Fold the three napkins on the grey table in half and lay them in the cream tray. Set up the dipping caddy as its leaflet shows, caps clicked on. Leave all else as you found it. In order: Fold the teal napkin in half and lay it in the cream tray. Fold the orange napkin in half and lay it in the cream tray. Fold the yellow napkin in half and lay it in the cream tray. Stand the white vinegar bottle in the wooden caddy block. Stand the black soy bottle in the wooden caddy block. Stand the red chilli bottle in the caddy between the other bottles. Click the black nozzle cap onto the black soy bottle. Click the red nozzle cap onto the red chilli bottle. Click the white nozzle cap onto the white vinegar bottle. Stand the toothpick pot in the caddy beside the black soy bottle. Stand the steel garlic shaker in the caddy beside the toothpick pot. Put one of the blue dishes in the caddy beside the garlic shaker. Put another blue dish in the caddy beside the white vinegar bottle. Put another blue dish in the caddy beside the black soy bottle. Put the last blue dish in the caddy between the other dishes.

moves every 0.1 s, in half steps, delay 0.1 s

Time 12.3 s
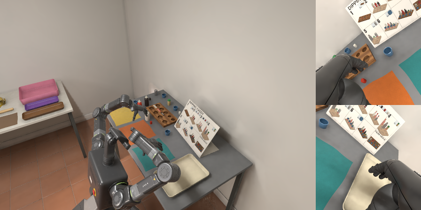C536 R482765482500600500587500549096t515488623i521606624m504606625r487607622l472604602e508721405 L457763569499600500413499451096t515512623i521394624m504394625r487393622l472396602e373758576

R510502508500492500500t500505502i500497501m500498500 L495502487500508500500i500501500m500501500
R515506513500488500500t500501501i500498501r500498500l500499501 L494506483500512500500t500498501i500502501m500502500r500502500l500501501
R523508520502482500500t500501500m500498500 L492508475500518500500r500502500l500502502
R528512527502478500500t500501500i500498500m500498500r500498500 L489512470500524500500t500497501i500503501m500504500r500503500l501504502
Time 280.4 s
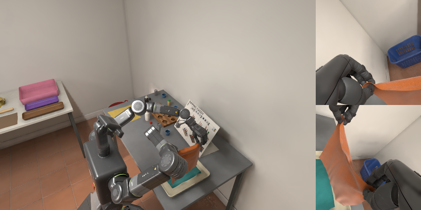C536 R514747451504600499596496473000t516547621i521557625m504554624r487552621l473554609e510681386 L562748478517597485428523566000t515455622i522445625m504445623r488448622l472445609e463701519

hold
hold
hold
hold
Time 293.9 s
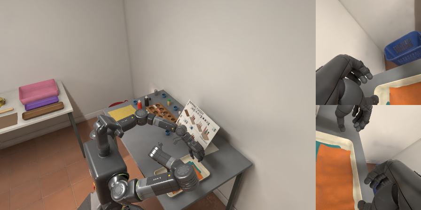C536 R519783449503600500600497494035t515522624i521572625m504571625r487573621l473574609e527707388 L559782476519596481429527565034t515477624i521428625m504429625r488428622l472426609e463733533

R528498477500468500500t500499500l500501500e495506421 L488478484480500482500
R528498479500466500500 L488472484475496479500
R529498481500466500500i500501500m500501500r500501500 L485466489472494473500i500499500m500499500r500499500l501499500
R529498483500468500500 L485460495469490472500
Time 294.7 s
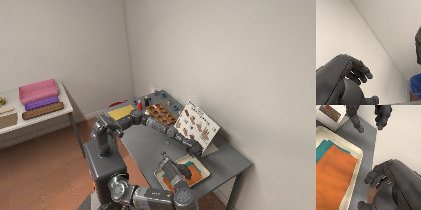C536 R531783442502600500593498537037t515520624i521573625m504573625r487574622l472576610e523712360 L556769473550575457438566542036t514479624i521427625m504427626r488427622l472425609e452743545

R525498501500468500500t500499500l500501500e485510460 L488468539478474482500t501501500i500499500m500499500e472482523
R524498505500468500500e489510470 L488468548480470484500e472468523
R522500507500472500500t500499500i500501500r500501500e493510479 L488478556481468490500t500501500l500499500e474472520
R523500511500476500500e495506489 L489482564484466493500t500501500e473466518
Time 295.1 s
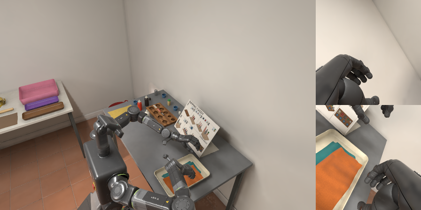C536 R536783443502600500583498556039t515520624i521574625m504574625r487575622l472577610e521714352 L555762481566561457441578520038t515479624i521427626m504426626r488426622l473424609e446739551

R521500514500482502500t500499500m500501500l500501500 L488488566485466497500t500501500i500499500m500499500r500499500e477468515
R518498518500488502500 L486496569488466501500
R517498521502492500500t500499500i500501500r500501500 L484500569491466504500t500501500l500499500
R518500525 L483506569492466510500
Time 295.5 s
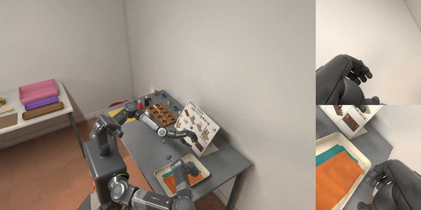C536 R540783445501600501576499565041t515519624i521575625m504575625r487575622l472578610e520715352 L553761495576557468440580498040t515480624i521426626m503426626r487425622l473423609e441733554

R516500527t500499500m500501500l500501500 L481510570493466514500t500501500i500499500r500499500e481464508
R515500531 L478518568496468517500e486458503
R516500533t500499500r500501500 L477524564498470521500t500501500m501499500l500499500e488456501
R514498538 L474526559499474525500e487452499
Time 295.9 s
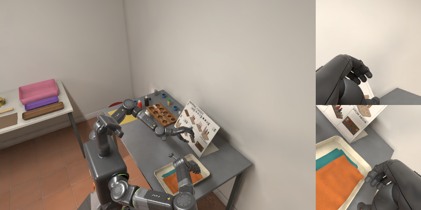C536 R544784452501600501575498566042t515518624i521576625m503576625r487576622l472578610e523715358 L550765510575564484434572480041t515481624i521425626m504425626r487424622l473423609e437725556

R513498540t500499500i500501500m501501500l500501500 L469528556498476529500t500501500
R511500543 L464532551499478533500
R509500543m500501500 L461534545502480536500t500501500i500499500m500499500r500499500l500499500e487454495
R507500541 L458534540502484538500e485464497
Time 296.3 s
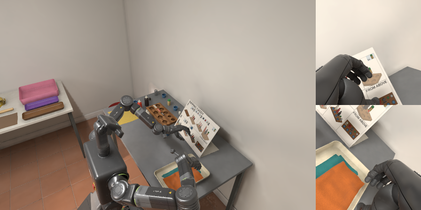C536 R547784460501600501575498566044t515517624i521576625m504577625r487577622l472579610e526714366 L543772521562578494424557469042t515482624i521425626m504424626r487424622l473422609e434716556

R506500538 L454534533503488540500t500501500e482476502
R503500534 L448532526501492543500e482480502
R503500530t500499500i500501500r500501500 L445530520504496544500i500499500r500499500e482480502
R503500524 L442526515503500542500e482482502
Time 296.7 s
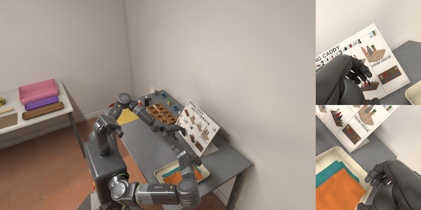C536 R549785467501600501575498566044t515517624i521577625m504577625r487577622l472579610e528713374 L533779527538593499413535464044t515483624i521424626m504424626r487423622l472421609e430712556

R502498520 L442522509503502540500t500501500m500499500l500499500e484490503
R501498512 L446518504502504538500e485496505
R500498508 L453512500501506534500e489498505
L461508498502508526500e490494502
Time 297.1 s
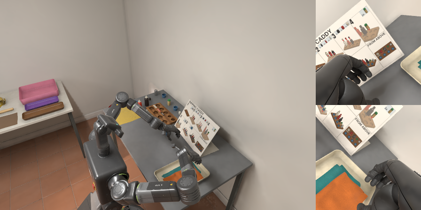C536 R549785470501600501575498566045t515517624i521577625m504577625r487578621l472579610e528713377 L522784529513599500407513467045t515483624i521423626m504423626r487423622l472420609e427711557

L467504499500506520500
L475504499501504516500
L485500499500502510500
L493498497
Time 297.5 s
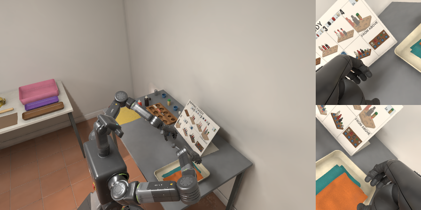C536 R549785470501600501575498566045t515517624i521577625m504577625r487578621l472579610e528713377 L517785529503600501405503470046t515483624i521423626m504423626r487423622l472420609e426709557

hold
L498498498
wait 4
R500498498
L499500496
hold
R498498498
